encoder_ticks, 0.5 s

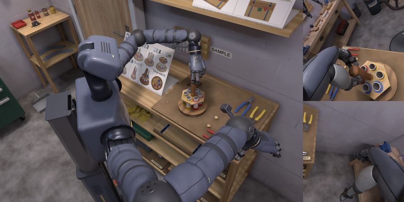R joints -11 127 18 115 100 -49 42, 504 -328 306, 0 0 -100, 100 0 0, 96, tips 15 -12 123, 21 106 124, 4 106 125, -13 107 122, -28 104 102. L joints 95 52 -87 89 127 -80 -65, 511 198 218, 0 -1 -100, 20 98 -1, 25, tips 16 -26 124, 25 -65 126, 6 -66 125, -10 -43 56, -22 -42 51. Torso joints 714. Base. Camera 113 -656 1004, 13 70 -70, 96 -27 -9
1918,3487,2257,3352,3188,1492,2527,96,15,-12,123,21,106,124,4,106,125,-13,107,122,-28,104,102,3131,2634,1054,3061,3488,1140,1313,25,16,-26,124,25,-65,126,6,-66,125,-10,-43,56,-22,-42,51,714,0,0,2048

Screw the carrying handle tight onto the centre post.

1918,3487,2259,3347,3194,1488,2520,96,15,-12,123,21,106,124,4,106,125,-13,107,122,-28,104,102,3217,2733,963,3242,3314,1373,1787,39,16,-19,124,25,-74,126,6,-72,125,-10,-41,60,-21,-41,51,711,0,0,2048
